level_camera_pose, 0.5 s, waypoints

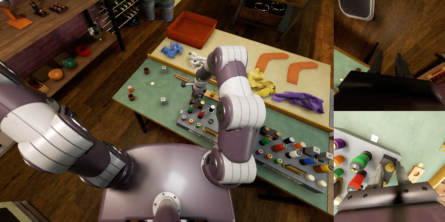R 176 753 490, -2 100 4, -7 -4 100, 34. L -452 637 258, 0 100 0, -100 0 -1, 34. Base. Head 0 62. Camera 864, 0 88 47, 100 0 0
R544688372498600504493496600034 L387659314500600500400500499034 B500500500 E500500

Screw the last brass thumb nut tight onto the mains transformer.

R544688373497600504408496539034 L387659315500600500400500499034 E496500
